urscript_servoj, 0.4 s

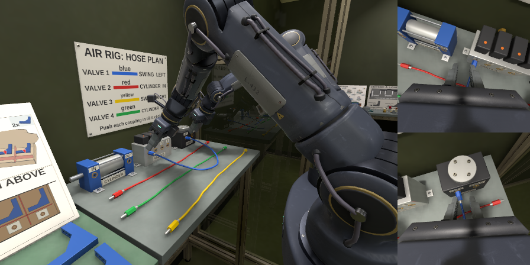R joints 4 36 11 92 111 -34 63, 631 -228 92, 57 -12 -82, -21 -98 0, 25. L joints -18 49 11 82 110 -49 81, 631 46 94, 56 14 -82, 25 -97 0, 25. Torso joints 487. Base. Camera 140 531 320, 50 -83 -26, -85 -52 1
servoj([0.0722, 0.6324, 0.2000, 1.6105, 1.9390, -0.5936, 1.0936]) # right
rq_move(196) # right
servoj([-0.3174, 0.8560, 0.1875, 1.4346, 1.9186, -0.8549, 1.4115]) # left
rq_move(196) # left
set_torso([0.487])
set_base([0.000, 0.000, 0.0000])

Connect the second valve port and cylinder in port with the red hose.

servoj([-0.0303, 0.6512, 0.1125, 1.5829, 1.9049, -0.7349, 1.3803]) # right
servoj([-0.3545, 0.8717, 0.1242, 1.3886, 1.9634, -1.0038, 1.6130]) # left
set_base([0.000, 0.000, 0.0001])
